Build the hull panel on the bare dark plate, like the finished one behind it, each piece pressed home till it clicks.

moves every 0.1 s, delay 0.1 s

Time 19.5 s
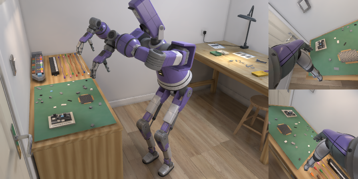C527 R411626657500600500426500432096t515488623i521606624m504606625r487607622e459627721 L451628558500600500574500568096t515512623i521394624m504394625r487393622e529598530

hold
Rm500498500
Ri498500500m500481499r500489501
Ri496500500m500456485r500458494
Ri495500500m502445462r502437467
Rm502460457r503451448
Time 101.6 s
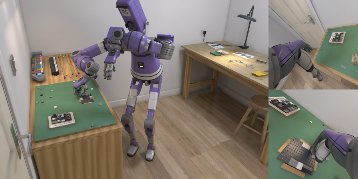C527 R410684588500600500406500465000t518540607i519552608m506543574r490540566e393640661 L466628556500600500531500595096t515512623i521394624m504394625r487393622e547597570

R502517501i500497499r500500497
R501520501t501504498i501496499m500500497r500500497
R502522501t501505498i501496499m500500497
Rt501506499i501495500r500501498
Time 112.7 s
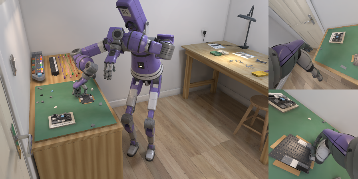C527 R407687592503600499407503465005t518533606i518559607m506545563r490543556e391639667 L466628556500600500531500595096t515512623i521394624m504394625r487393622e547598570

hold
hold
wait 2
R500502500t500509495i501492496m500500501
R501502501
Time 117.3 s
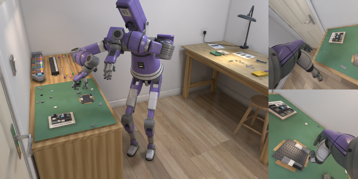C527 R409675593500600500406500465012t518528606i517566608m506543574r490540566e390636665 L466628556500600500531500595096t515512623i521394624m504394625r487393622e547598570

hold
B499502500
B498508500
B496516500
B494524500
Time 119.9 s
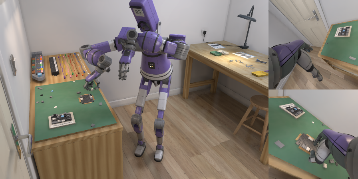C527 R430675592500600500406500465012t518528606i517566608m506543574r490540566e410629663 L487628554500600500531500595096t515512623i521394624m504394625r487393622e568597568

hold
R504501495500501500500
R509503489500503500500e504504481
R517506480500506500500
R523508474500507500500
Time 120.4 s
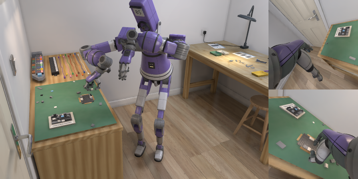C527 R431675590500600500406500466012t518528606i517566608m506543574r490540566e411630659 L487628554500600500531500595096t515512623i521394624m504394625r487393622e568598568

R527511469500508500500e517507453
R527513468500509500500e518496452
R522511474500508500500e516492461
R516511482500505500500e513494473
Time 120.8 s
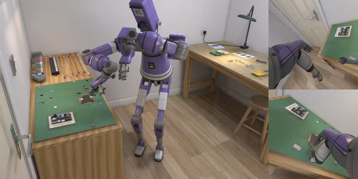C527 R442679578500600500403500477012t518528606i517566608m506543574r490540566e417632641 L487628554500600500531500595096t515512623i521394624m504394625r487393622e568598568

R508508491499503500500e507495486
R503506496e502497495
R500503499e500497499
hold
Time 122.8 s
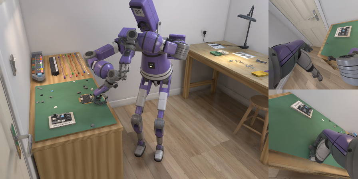C527 R445689568500600500401500484006t518532606i518562607m506543574r490540566e423632631 L487628554500600500531500595096t515512623i521394624m504394625r487393622e568597568

Rt500501500i500496500
Ri499500500
Rt500500499i500499499m500500499r500500499
Rt501503498i501497498m500500497r500500497
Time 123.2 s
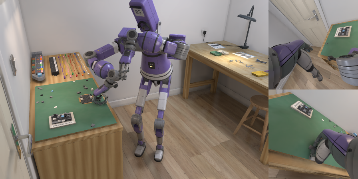C527 R445689568500600500401500484004t517533606i518560607m506543574r490540566e423632631 L487628554500600500531500595096t515512623i521394624m504394625r487393622e568597568

hold
Rt500504499i500495499m500500497r500500497
Rt500504498m500500497r500500497
R500500500i501495498m500500497r500500497
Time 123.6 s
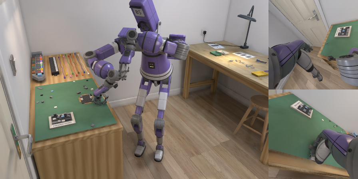C527 R445689568500600500401500484004t518533606i518560608m507544571r490541563e423632631 L487628554500600500531500595096t515512623i521394624m504394625r487393622e568597568

R500497500m500500497r500500497
R500492500m500500497r500500497
R500485500
R500481500m500500497r500501497e498486497
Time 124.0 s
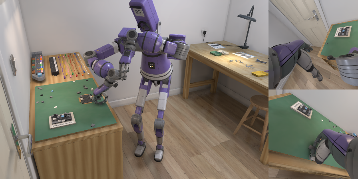C527 R445687568500600500401500484004t518533606i519560608m507544567r490541559e423632631 L487628554500600500531500595096t515512623i521394624m504394625r487393622e568598568

R500486499e498488498
Re500493498
R500500500501500500500m500501498r499501499
hold
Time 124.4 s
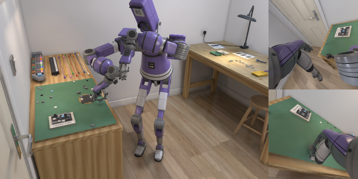C527 R445682568500600500401500484004t518533606i519560608m507544564r490542556e423628630 L487628554500600500531500595096t515512623i521394624m504394625r487393622e568598568

R499500501
R496500503499499500500
R491500506499497500500
R483501512498494499500
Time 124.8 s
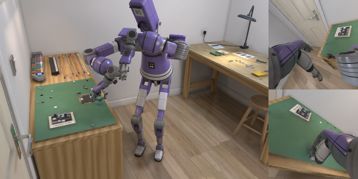C527 R444682569500600500402500483005t518533606i519560608m507545563r489542556e422628631 L487628554500600500531500595096t515512623i521394624m504394625r487393622e568598568

R476502517498491499500
R473503519498491499500
R474504518498491499500
R481506513498493499500
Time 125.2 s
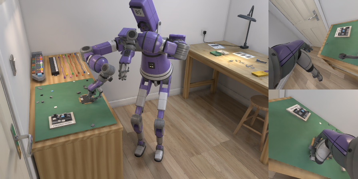C527 R435683575501600497404501471005t518533606i519560608m507545563r489542556e415627643 L487628554500600500531500595096t515512623i521394624m504394625r487393622e568598568

R488507509498495499500
R494506504
R497504501
R500503500
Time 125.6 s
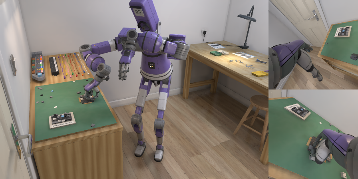C527 R430685578503600495406501465005t518533606i519560608m507545563r489542556e412626652 L487628554500600500531500595096t515512623i521394624m504394625r487393622e568598568

hold
hold
R500500500
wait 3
R501502500
R502504500500499501500
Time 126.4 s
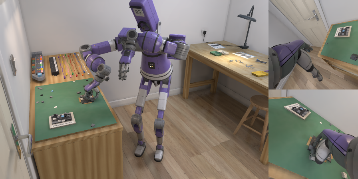C527 R430686578503600495406501465005t518533606i519560608m507545563r489542556e412627652 L487628554500600500531500595096t515512623i521394624m504394625r487393622e568598568

R501504500
R500502501
R500501501
R500501501
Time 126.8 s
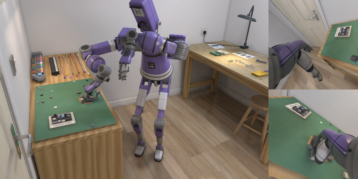C527 R430687579502600495406500465005t518533606i519560608m507545563r489542556e412627652 L487628554500600500531500595096t515512623i521394624m504394625r487393622e568598568

hold
R499501500
hold
R498501500
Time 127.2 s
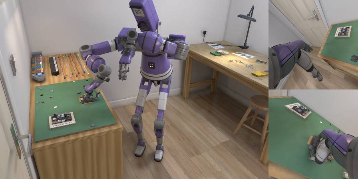C527 R430687579502600495406500465005t518533606i519560608m507545563r489542556e412627652 L487628554500600500531500595096t515512623i521394624m504394625r487393622e568598568

R498501499
R498500499
hold
hold
R499500500
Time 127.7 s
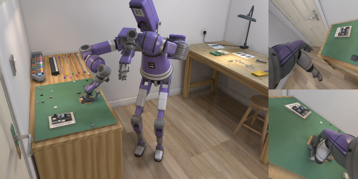C527 R430687578502600495406500465005t518533606i519559608m507545563r489542556e412627653 L487628554500600500531500595096t515512623i521394624m504394625r487393622e568598568

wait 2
R500501500t500508496i502491495m500500501r500500501e500497498
R500502500i501491495
Rt500503499i500497499
R501500500501500500500t500499500i500501500m500500499r500500499
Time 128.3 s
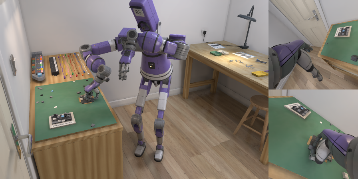C527 R430687579502600495406500465004t518533606i519559607m507545563r489542556e412626652 L487628554500600500531500595096t515512623i521394624m504394625r487393622e568598568

R501498500503500501500t500498500i500502500m500500499r500500499
R501496499505500502500t500498500
R501496499t500499500i500502500m500499503r500499503
Ri500501500m500499507r500499505
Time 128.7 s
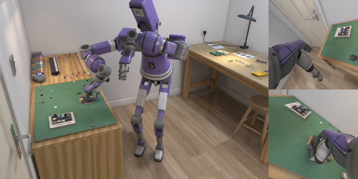C527 R430687579500600499406500465007t518531606i518561607m507545563r489542556e412626650 L487628554500600500531500595096t515512623i521394624m504394625r487393622e568598568

Rm500498507r501499505
Rt500503500i500498500m500500508r501499508
R500500500t500505500i500496500
Ri500496500
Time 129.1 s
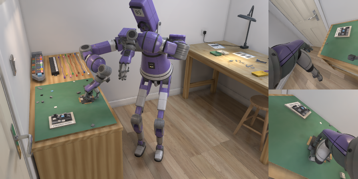C527 R430686578500600500406500465006t518532606i518561607m507543571r490541562e412626650 L487628554500600500531500595096t515512623i521394624m504394625r487393622e568598568

Ri500495500
Rt499502500i500495500
Ri501495500
Rt500502500i501495500
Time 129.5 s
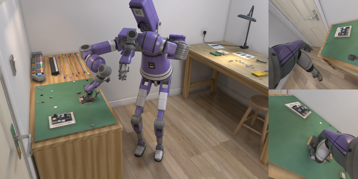C527 R430686578500600500406500465000t518536606i519556608m507543574r490540566e412626650 L487628554500600500531500595096t515512623i521394624m504394625r487393622e568598568

Rt500503500
Rt500504500i500498500
R502501500t500504500
R504503499t500500499
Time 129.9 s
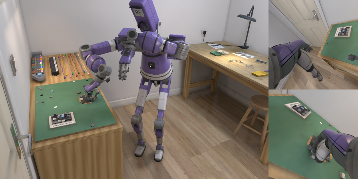C527 R430686578500600500406500465000t517539607i519551608m507544574r490540566e412626650 L487628554500600500531500595096t515512623i521394624m504394625r487393622e568598568

R504508499t501502498i501497498m500500499r500500498
R503514500m500500497r500500497
R502518501t501505498i501495498
R502522501t502510496i501491496m500500497r500500497
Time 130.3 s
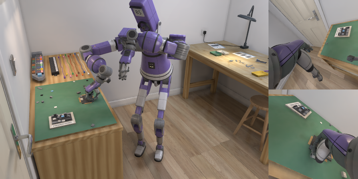C527 R431687578499600499406499465000t517540605i520551606m507544573r490541565e413627649 L487628555500600500531500595096t515512623i521394624m504394625r487393622e568598568

R502522501t503515493i502487493m500500497r500500497
Rm500500497r500500497
R502521502i502487494m500500497r500500497
Rm500500497r500500497
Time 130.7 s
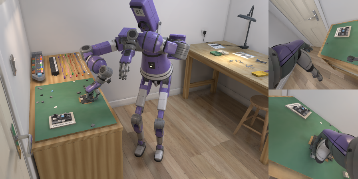C527 R431688578499600497406498465000t517540604i520550604m507544569r490541561e413628649 L487628555500600500531500595096t515512623i521394624m504394625r487393622e568598568

R502519502
R502509502t502510496i501492497m500500501r500500501
R502498502t500499503i499501503m499500508r500500508
R501497504t500502503i499500503
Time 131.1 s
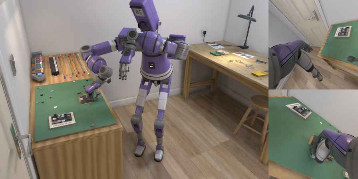C527 R431688578499600497406498465000t517540604i520551605m507544566r490541559e413628649 L487628555500600500531500595096t515512623i521394624m504394625r487393622e568598568

R501499506t500503502
R500506505t501503499i501497499r500500501
R500512503t502509494i502491494m500500498r500500498e501501499
R500518501t503514491i503486491m500500497r500500497
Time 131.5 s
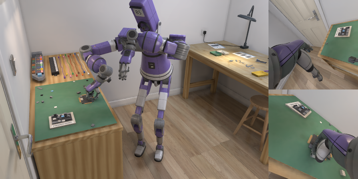C527 R432687579500600499406499465000t517541607i519552608m506543574r490540566e413627650 L487628554500600500531500595096t515512623i521394624m504394625r487393622e568598568

R501522501t503515491i503486492r500500497
R501522502m500500497r500500497
Rm500500497r500500497
Rm500500497r500500497
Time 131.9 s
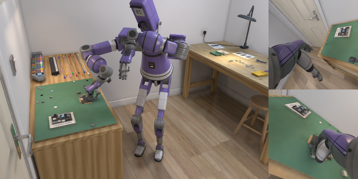C527 R431688579499600497406497465000t517540604i520551605m506544570r490540562e412627650 L488628555500600500531500595096t515512623i521394624m504394625r487393622e568598568

Rm500500497r500500497
R501519502t502515493
R501508502t502510496i502492497m500500501r500500501
R501496502t501502500i500501501m500500505r500500505
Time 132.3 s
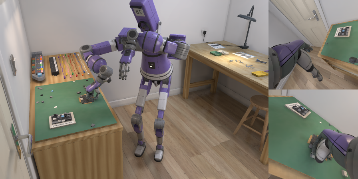C527 R431688579499600496406497465000t517540604i520551605m506544566r490541559e412627651 L488628555500600500531500595096t515512623i521394624m504394625r487393622e568598568

R501491502t500491502i498512502m500500504r500499506
R501488501t500489501i498515502r500500505
R500485500t500489502m500500502
R499482499t500494500i499505500m500500502
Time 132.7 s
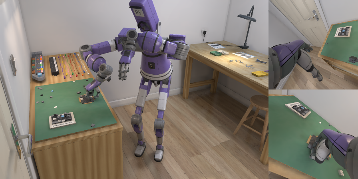C527 R432685580500600500406500465004t517534606i518561608m506544571r490540565e412626650 L487628554500600500531500595096t515512623i521394624m504394625r487393622e568598568

R500481500t500497500m500500502
R500481500m500500502e499490499
R500486500m500500502
R500491500
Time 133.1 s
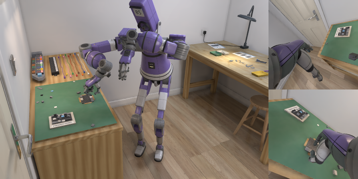C527 R432677580500600500406500465012t517528606i517566608m506543573r490540566e412623651 L487628554500600500531500595096t515512623i521394624m504394625r487393622e568598568

R500496500
hold
hold
R500500500
B502502499
